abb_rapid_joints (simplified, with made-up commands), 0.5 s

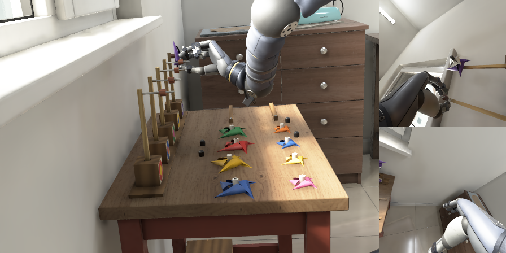R joints 77 49 -50 113 61 -99 50, 545 -226 419, 0 0 -100, 100 0 0, 96, tips 15 -12 123, 21 106 124, 4 106 125, -13 107 122, -28 104 102. L joints 50 43 -98 83 -67 -81 81, 638 295 197, 81 59 -1, -45 60 -67, 20, tips 16 -29 124, 24 -65 126, 7 -64 126, -10 -39 64, -21 -39 59. Torso joints 717. Base. Camera -214 1243 393, 64 -71 -29, -76 -65 -8
T_ROB_R: MoveAbsJ [76.6,49.2,-50.4,112.6,60.8,-98.8,49.9], v10, fine, tool0;
T_ROB_R: g_MoveTo 96.0;
T_ROB_R: Set_thumb [14.9,-12.1,123.1];
T_ROB_R: Set_index [21.1,105.6,124.2];
T_ROB_R: Set_middle [4.0,106.3,125.3];
T_ROB_R: Set_ring [-12.5,106.7,121.6];
T_ROB_R: Set_little [-28.2,104.4,102.2];
T_ROB_L: MoveAbsJ [50.1,42.7,-97.6,83.2,-66.6,-81.5,80.9], v10, fine, tool0;
T_ROB_L: g_MoveTo 20.1;
T_ROB_L: Set_thumb [15.6,-29.4,124.4];
T_ROB_L: Set_index [23.7,-64.8,126.0];
T_ROB_L: Set_middle [6.7,-64.3,125.6];
T_ROB_L: Set_ring [-9.9,-39.4,63.8];
T_ROB_L: Set_little [-21.3,-39.1,58.7];
Set_torso [716.6];
Set_base [0.0,0.0,0.0];

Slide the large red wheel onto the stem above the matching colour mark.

T_ROB_R: MoveAbsJ [76.5,49.3,-50.5,112.7,60.8,-98.7,49.9], v10, fine, tool0;
T_ROB_R: Set_thumb [14.9,-12.0,123.1];
T_ROB_L: MoveAbsJ [48.5,42.9,-99.3,89.9,-67.1,-86.7,75.8], v100, fine, tool0;
T_ROB_L: Set_thumb [14.6,-29.4,124.4];
T_ROB_L: Set_index [23.7,-65.2,125.9];
T_ROB_L: Set_middle [6.7,-64.4,125.6];
T_ROB_L: Set_ring [-9.9,-39.5,66.2];
T_ROB_L: Set_little [-20.8,-38.8,59.5];
Set_torso [717.5];
